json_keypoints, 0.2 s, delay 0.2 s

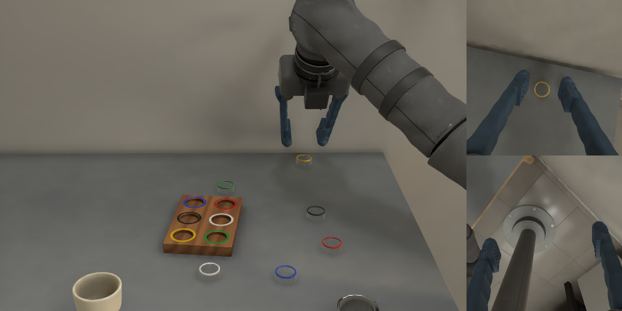R 492 0 311, 0 0 -100, 46 -89 0, 124. L 663 219 54, 46 -18 -87, -37 -93 0, 41. Camera -169 709 457, 83 -36 -42, -40 -91 -1
{"right": {"points": [491.7, -0.4, 431.0, 458.4, 63.4, 311.0, 525.2, -64.1, 311.0]}, "left": {"points": [607.2, 241.3, 157.5, 651.5, 191.0, 53.5, 674.1, 247.4, 53.6]}}

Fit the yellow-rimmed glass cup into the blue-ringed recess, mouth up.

{"right": {"points": [491.7, -0.5, 431.0, 458.5, 63.3, 311.0, 525.3, -64.2, 311.0]}, "left": {"points": [606.4, 240.8, 139.8, 650.8, 190.5, 35.8, 673.3, 246.9, 35.9]}}
